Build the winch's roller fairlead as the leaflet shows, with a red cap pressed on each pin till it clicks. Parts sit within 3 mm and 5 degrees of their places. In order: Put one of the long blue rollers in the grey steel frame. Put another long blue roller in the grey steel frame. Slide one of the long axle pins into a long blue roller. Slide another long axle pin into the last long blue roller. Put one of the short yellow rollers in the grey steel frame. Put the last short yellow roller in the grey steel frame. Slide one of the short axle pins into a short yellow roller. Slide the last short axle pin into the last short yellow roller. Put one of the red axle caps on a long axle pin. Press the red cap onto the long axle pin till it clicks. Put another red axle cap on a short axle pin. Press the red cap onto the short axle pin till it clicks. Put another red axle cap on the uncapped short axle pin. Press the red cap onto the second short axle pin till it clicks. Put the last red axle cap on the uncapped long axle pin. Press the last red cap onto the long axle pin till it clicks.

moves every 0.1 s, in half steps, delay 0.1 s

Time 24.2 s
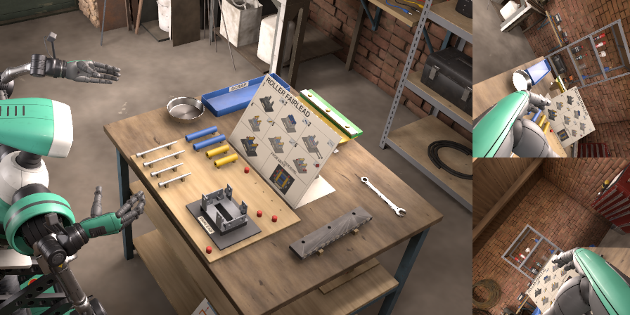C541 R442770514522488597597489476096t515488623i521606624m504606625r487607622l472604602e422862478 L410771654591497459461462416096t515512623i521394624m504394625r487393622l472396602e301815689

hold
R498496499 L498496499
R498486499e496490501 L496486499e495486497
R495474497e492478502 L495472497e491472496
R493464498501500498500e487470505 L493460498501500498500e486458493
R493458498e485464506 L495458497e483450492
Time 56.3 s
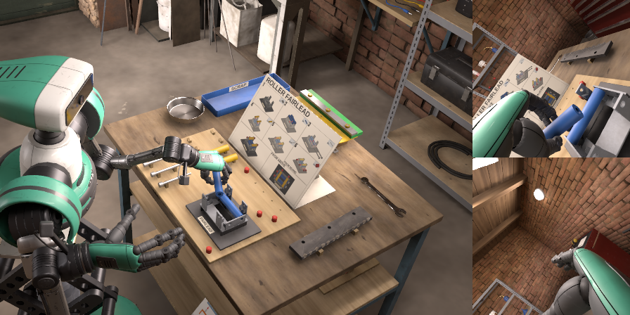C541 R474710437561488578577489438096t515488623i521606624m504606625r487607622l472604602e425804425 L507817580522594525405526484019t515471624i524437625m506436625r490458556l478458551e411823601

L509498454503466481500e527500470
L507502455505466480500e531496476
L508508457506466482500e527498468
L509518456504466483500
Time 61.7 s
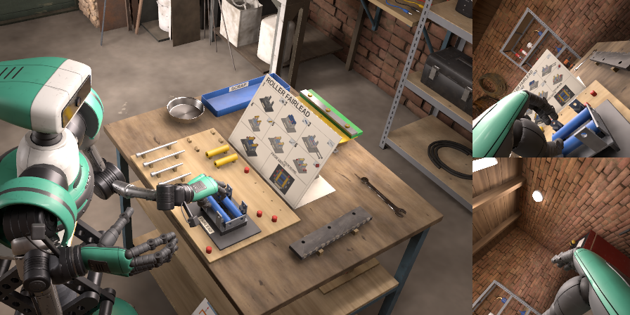C541 R469710433563489577576489436096t515488623i521606624m504606625r487607622l472604602e421804422 L504817557527587542425546452029t515475624i524431626m507431625r490460566l479461560e417823580

B464474470
B464473469
B467475471
B472478475
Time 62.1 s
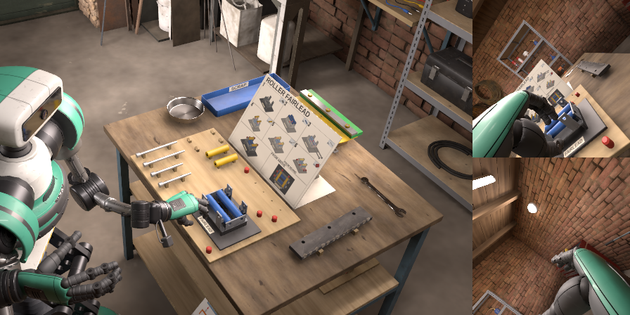C541 R445710415569488571570489430096t515488623i521606624m504606625r487607622l472604602e399804409 L491816536531586540422547459029t515475624i524431626m507431625r490460566l479461560e408823567

B478484482
B487490489
hold
hold
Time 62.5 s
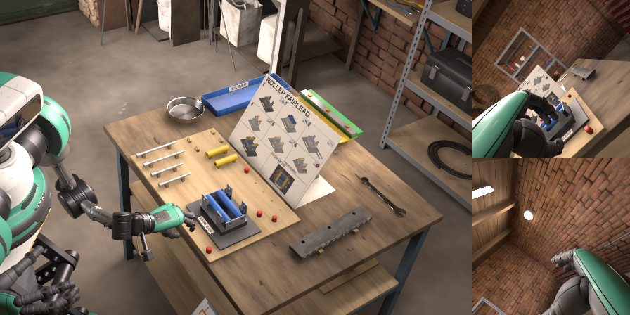C541 R432710406573488568567489426096t515488623i521606624m504606625r487607622l472604602e383804402 L483816525533586538420547463029t515475624i524431626m507431625r490460566l479461560e401823559

L507504504
hold
hold
hold
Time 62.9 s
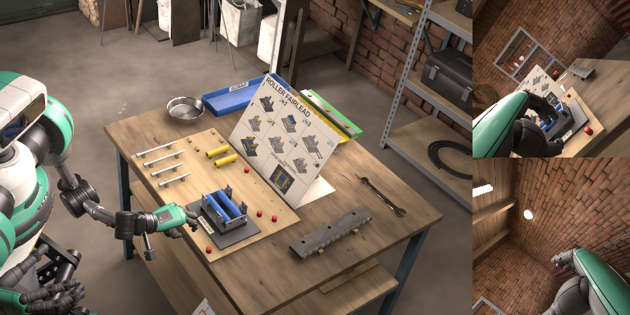C541 R434710407573488568567489427096t515488623i521606624m504606625r487607622l472604602e383804402 L484816526533587538420547463029t515475624i524431626m507431625r490460566l479461560e401823559

hold
hold
hold
hold
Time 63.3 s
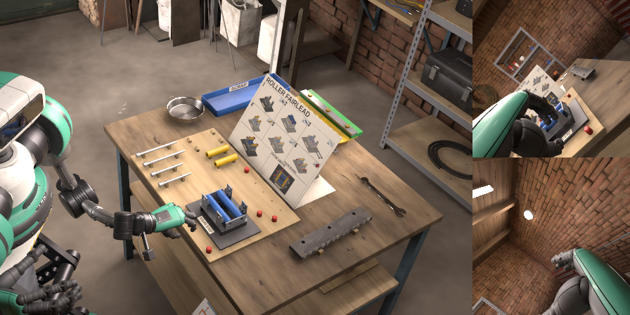C541 R433710407573488568567489426096t515488623i521606624m504606625r487607622l472604602e383804402 L484816526533586538420547463029t515475624i524431626m507431625r490460566l479461560e401823559

L498500517498504507500t500498500i499504500m500502500
L497500538495508514500t500497500i499503500m500501500
L496502565493512522500t501491498i499505499m500504499r500500498l500500499
L496502582493516529500t500499500i500502499m499500500r499500500l501500500
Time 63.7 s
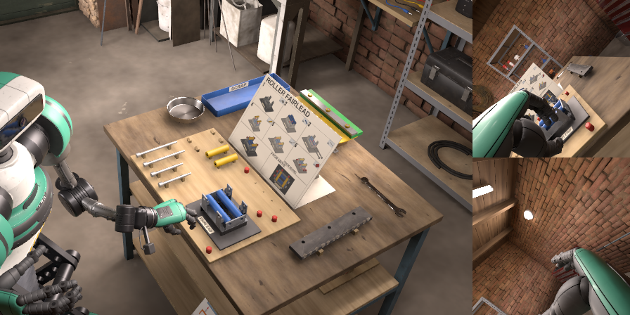C541 R433710406573488568567489426096t515488623i521606624m504606625r487607622l472604602e383804402 L484817530529589535416541465025t515473624i523434626m507432625r490460566l479461560e400824561

L494504590491520531500t500494499i500504499m500503499r500500499l500500499
L493502593491520529500t499502501i501499501m500501501r500500501l500500501
L491502595491522529500t500497499i500501500m500502500r501500500l500500499e487496555
L490502598490522527500t500503501i500498501m500500501r500500501l500500501
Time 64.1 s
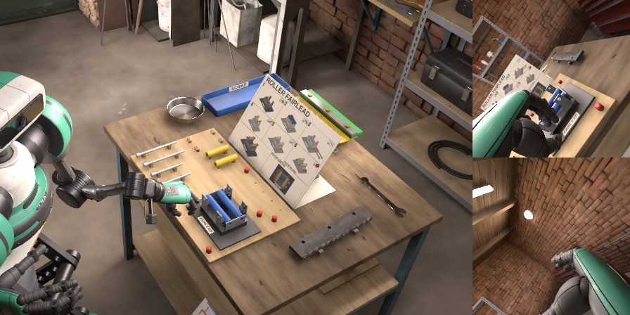C541 R433710407573488568567489427096t515488623i521606624m504606625r487607622l472604602e383804402 L482818548513595527405520475019t515469624i524436625m506435625r490460566l479461559e396824570

L488504598490526525500i500499500
L487506600491528523500
L483504603491530521500
L479504604490530517500
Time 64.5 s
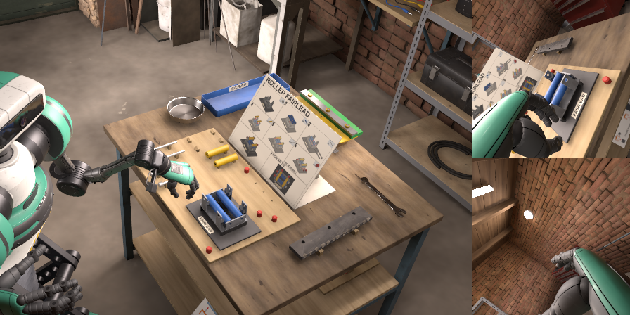C541 R433710407573488568567489427096t515488623i521606624m504606625r487607622l472604602e383804402 L479819568500598520400502492021t515471625i524435625m506435626r490460566l478461560e393823580

L477506603489532513500
L474506602488534509500
L471506598486534503500
L470504592487534497500
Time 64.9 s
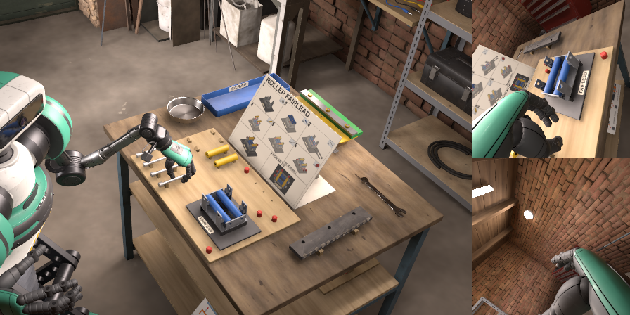C541 R433710407573488568567489427096t515488623i521606624m504606625r487607622l472604602e383804402 L475820589496599512401494516021t515472625i524435625m506435626r490460566l478461560e388821589

L468504585486534493500
L468504578487534489500e476496510
L469504572486532485500e481498505
L467506566485530483500e485498504
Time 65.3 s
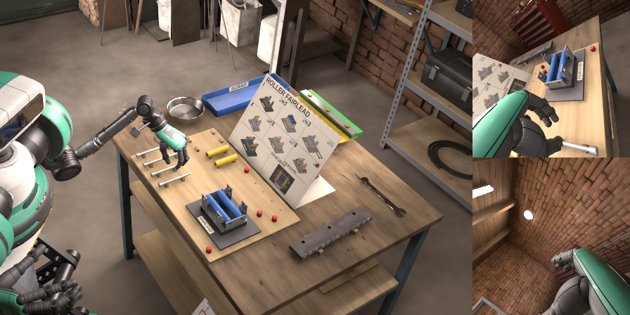C541 R433710407573488568567489427096t515488623i521606624m504606625r487607622l472604602e383804402 L469821605503600503408502539021t515472625i524435625m506435626r490460566l478461560e382819594

L466504562487528481500
L468504560486528479500
L468504560486530479500
L468506560484530479500e485480539
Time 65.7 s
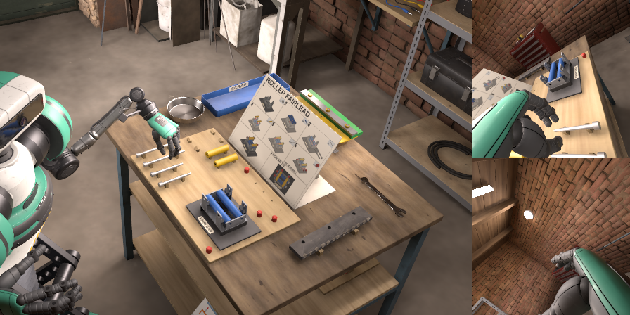C541 R433710407573488568567489427096t515488623i521606624m504606625r487607622l472604602e383804402 L463822618517598490419519555021t515472625i524435625m506435626r490460566l478461560e379818595

L470506559486528479500e479472549
L468506560487528481500e477464555
L470508559486528479500e481458556
L470518559485528481500e486452557
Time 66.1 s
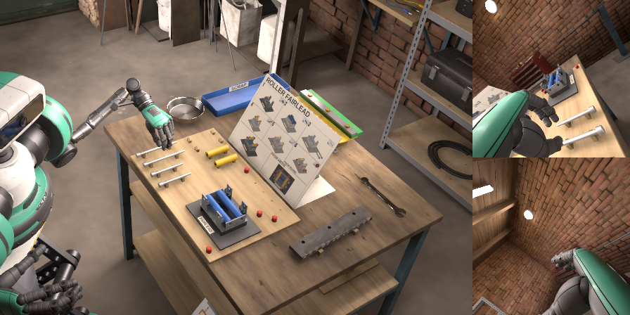C541 R433710407573488568567489427096t515488623i521606624m504606625r487607622l472604602e383804402 L457823629527593476435536567021t515472625i524435625m506435626r490460566l478461560e376813603

L474536552487524483500e491454552
L480552542490520486500e496458542
L488558524494512491500e502476524
L494548510
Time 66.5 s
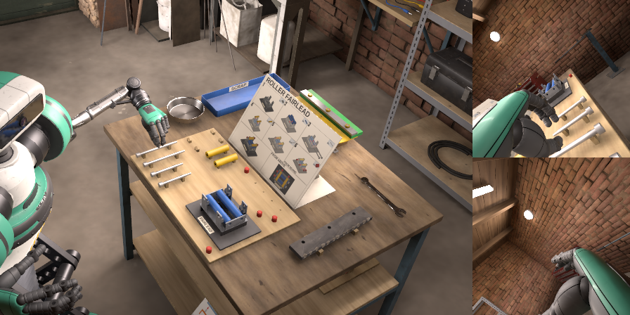C541 R433710407573488568567489427096t515488623i521606624m504606625r487607622l472604602e383804402 L453830639533587463452549573021t515472625i524435625m506435626r490460566l478461560e374804614

L498528500
hold
L500500500
hold
hold
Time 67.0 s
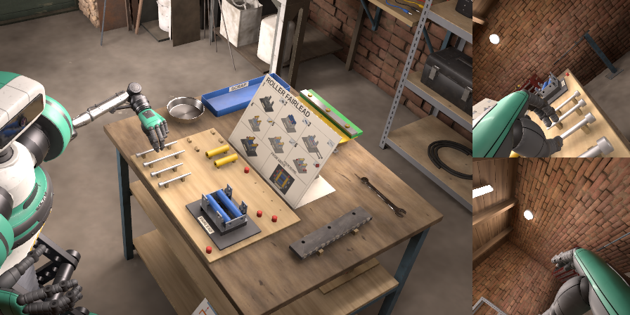C541 R433710407573488568567489426096t515488623i521606624m504606625r487607622l472604602e383804402 L452835639533587462453550573021t515472625i524435625m506435626r490460566l478461560e375804615

L503508497
L508520490
L511532485
L513536484
L511532485
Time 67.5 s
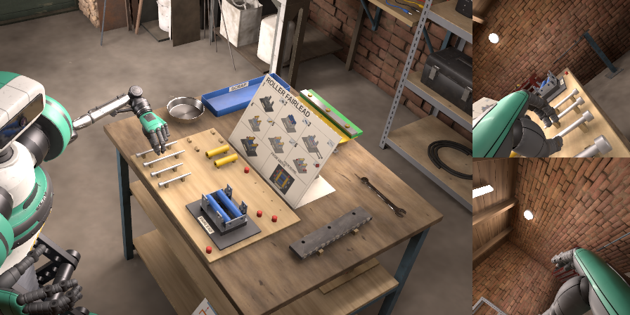C541 R433710407573488568567489426096t515488623i521606624m504606625r487607622l472604602e383804402 L453839638533587462452549573021t515472625i524435625m506435626r490460566l478461560e375805614

L509526487498502500500
L504514493
L501506498500500500500
hold
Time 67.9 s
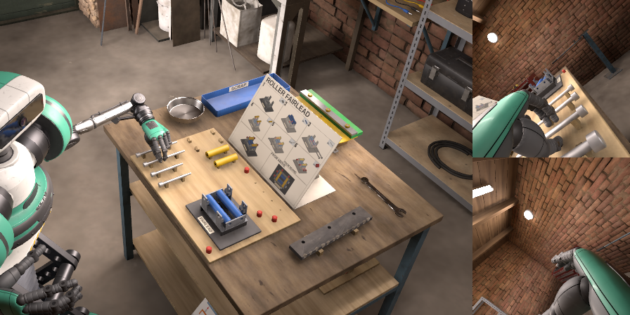C541 R433710407573488568567489426096t515488623i521606624m504606625r487607622l472604602e383804402 L455844635532586461453550573021t515472625i524435625m506435626r490460566l478461560e377806613

hold
hold
L499498502
L499496502t500496500i500503500m500503500
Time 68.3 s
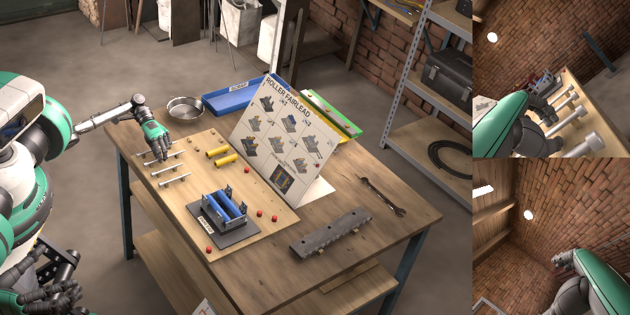C541 R433710407573488568567489426096t515488623i521606624m504606625r487607622l472604602e383804402 L455844635533587462453550573021t515472625i524435625m506435626r490460566l478461560e377806612

Lt500494500i500505500m500506500
Lt500494500i500505500
Lt500495500i500506500m500506500
Lt500495500i500506500m500506500
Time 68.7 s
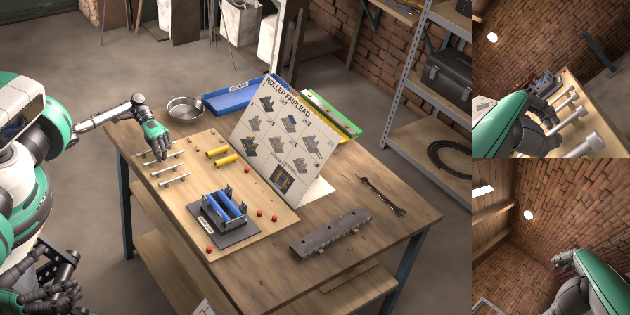C541 R433710407573488568567489426096t515488623i521606624m504606625r487607622l472604602e383804402 L455844635533587462453550573010t515466625i524440626m506440626r490460566l478461560e377806613

Lt500495500i500506500m500506500
Lt500496499i499502499m500502499l501500499
Lt501489496i499505498m499504497r500500498l501500498
Lt502483493i498507496m499507495r500500497l501500497
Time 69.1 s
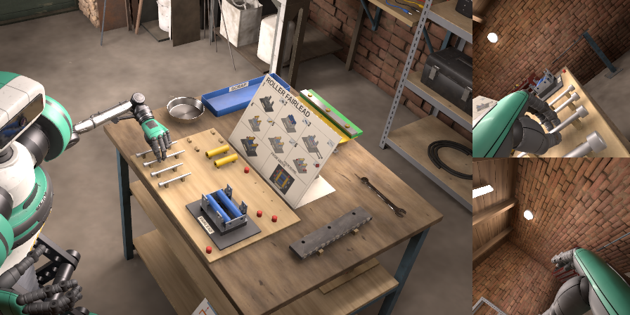C541 R433710407573488568567489426096t515488623i521606624m504606625r487607622l472604602e383804402 L455844635533587462453550573006t515464625i524443626m507443626r490460566l479461560e377806613

Lt502482493i498509496m499508495r500500497
Li498510497m500510496r500500497l501500497
Li498510497r500500497
Lr500500497l500500498
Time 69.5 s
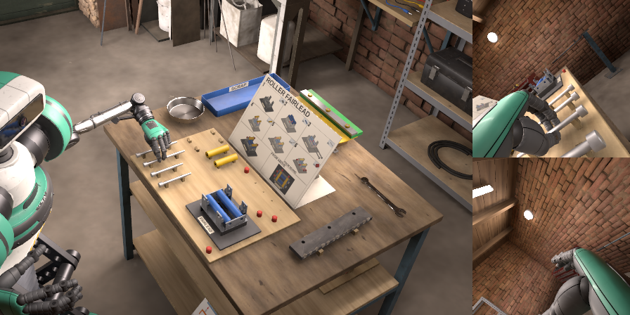C541 R433710407573488568567489426096t515488623i521606624m504606625r487607622l472604602e383804402 L455844635532587462453550573004t515463624i524443626m507443625r490460562l479461556e377806613

Lr500500497l500500498
hold
Lr500499497l500499498
L500490500
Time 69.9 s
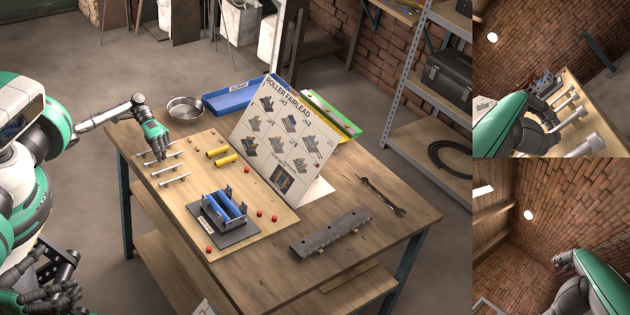C541 R433710407573488568567489426096t515488623i521606624m504606625r487607622l472604602e383804402 L455844635533587462453550573004t515463624i524443626m507444626r490460559l479461554e377806613

L500472500
L510450489r499499499l500499499
L527432468
L546428447
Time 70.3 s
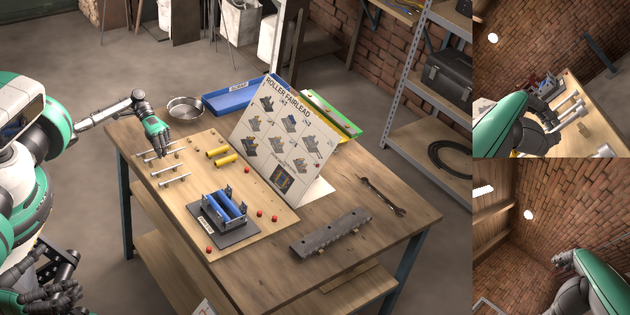C541 R433710407573488568567489426096t515488623i521606624m504606625r487607622l472604602e383804402 L456838634532587462453550573004t515463624i523444626m507444626r490459557l478459552e376806613

L561434431r500499499l500499499
L567444423500494502500
L568452421502484508500
L562458426503474512500
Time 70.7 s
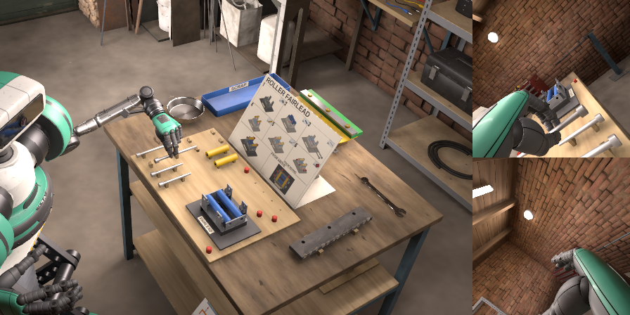C541 R433710407573488568567489426096t515488623i521606624m504606625r487607622l472604602e383804402 L468825620532587464450548572004t515463624i523444626m507444626r490458556l478458551e377808611

L553466435504466515500e492508492
L547474442504464515500e491502496
L545480449504464517500
L543480452504464517500
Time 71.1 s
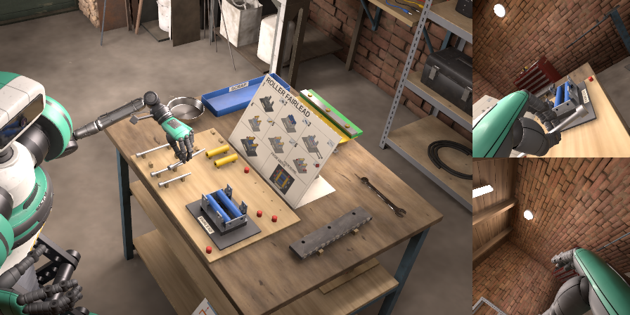C541 R433710407573488568567489426096t515488623i521606624m504606625r487607622l472604602e383804402 L479819607529592473431540560004t515463624i523444626m507444626r490458556l478458551e377809609

L542482454504462517500
L541482452504462515500
L541482452506462515500
L543482452506464517500
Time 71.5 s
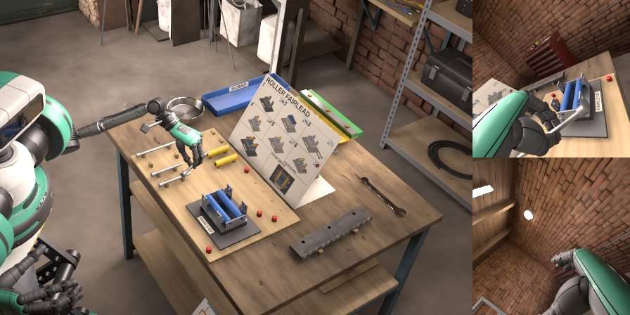C541 R433710407573488568567489426096t515488623i521606624m504606625r487607622l472604602e383804402 L487816598523596483413528541004t515463624i523444626m507444626r490458556l478458551e379808610

L545482451504464517500
L546482447504462515500
L548484444505462513500e573492494
L551484441506462509500
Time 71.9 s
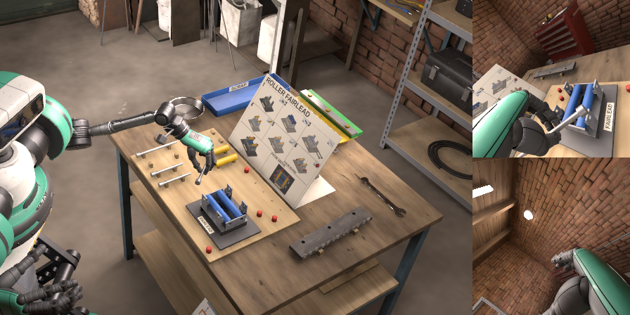C541 R433710407573488568567489426096t515488623i521606624m504606625r487607622l472604602e383804402 L496813588515599492403516518004t515463624i523444626m507444626r490458556l478458551e389805613

L554486439506460507500
L555488434507460502500
L558490429508462500500
L563494424511462493500
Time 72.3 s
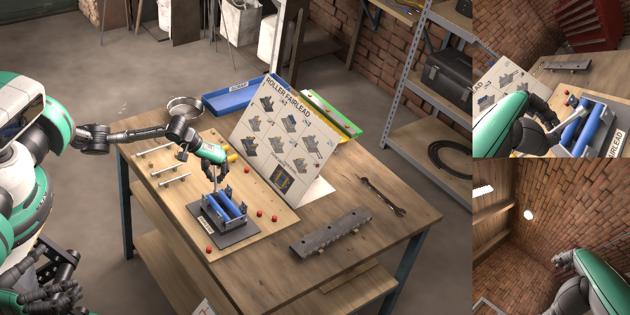C541 R433710407573488568567489426096t515488623i521606624m504606625r487607622l472604602e383804402 L506811575511599501401511492004t515463624i523444626m507444626r490458556l478458551e406804607

L566498419511464487500
L565502417512468481500
L564506420512472476500
L560510421515476471500
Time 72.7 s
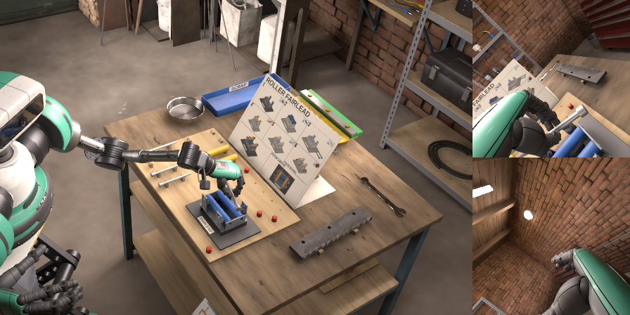C541 R433710407573488568567489426096t515488623i521606624m504606625r487607622l472604602e383804402 L520810560519597512407522470004t515463624i523444626m507444626r490458556l478458551e422805592

L559514423517478469500
L559516423517480469500
L559518425517480469500
L556528428515482469500
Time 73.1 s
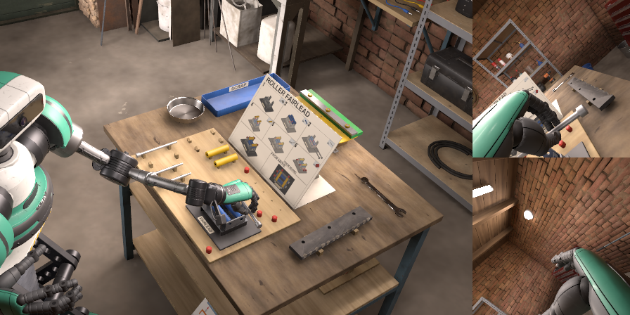C541 R433710407573488568567489426096t515488623i521606624m504606625r487607622l472604602e383804402 L532812544536590527420544460004t515463624i523444626m507444626r490458556l478458551e430804576

L548546438513484472500
L534564456509488479500
L515578480505494488500
L503578497
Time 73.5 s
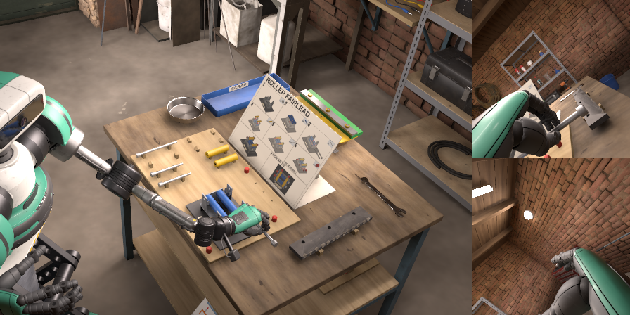C541 R433710406573488568567489426096t515488623i521606624m504606625r487607622l472604602e383804402 L542821533547579538433561457004t516463624i523444626m507444626r490458556l478458551e435801559

L498570507
L497544505500500500500
L497522503
Lt501482494i499508497r500499500
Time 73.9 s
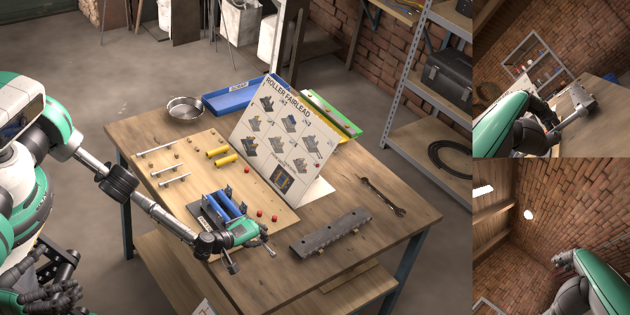C541 R433710407573488568567489426096t515488623i521606624m504606625r487607622l472604602e383804402 L542833534548579539434562457004t516463624i523444626m507444626r490458556l478458551e433802556

hold
hold
L497502511502502500500
L494506518504504501500
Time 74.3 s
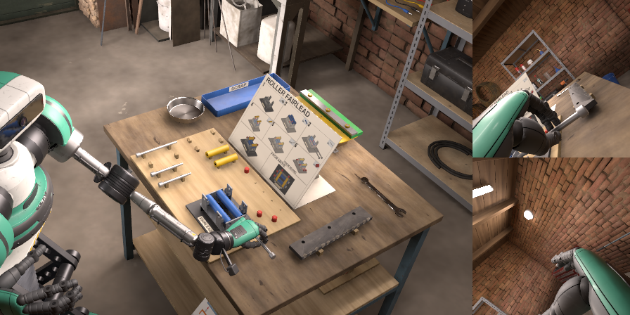C541 R433710407573488568567489426096t515488623i521606624m504606625r487607622l472604602e383804402 L541833534548579539434562457004t515463625i524444626m507444626r490457556l478458551e433803557

L491508523
L488502519
L485500522e491508531
L484498525
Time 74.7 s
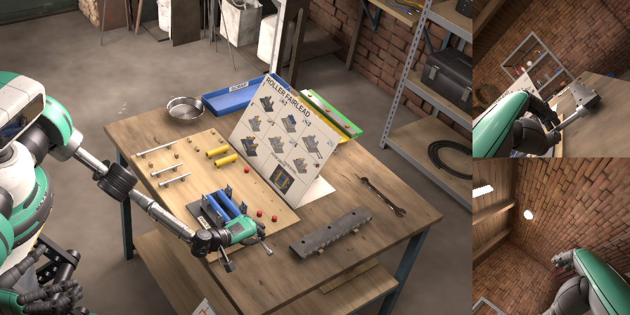C541 R433710407573488568567489426096t515488623i521606624m504606625r487607622l472604602e383804402 L540835538548578539433562459004t515463625i524444626m507444626r490457556l478458551e431805560

L478498537
L470500545
L465500550
L465498550
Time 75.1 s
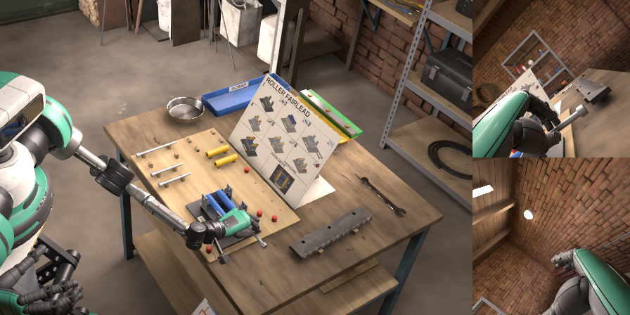C541 R433710407573488568567489427096t515488623i521606624m504606625r487607622l472604602e383804402 L535835546548578539433562459004t515464625i524444626m507444626r490457556l478458551e428807569

L471498547
L475500537
L485500522
hold
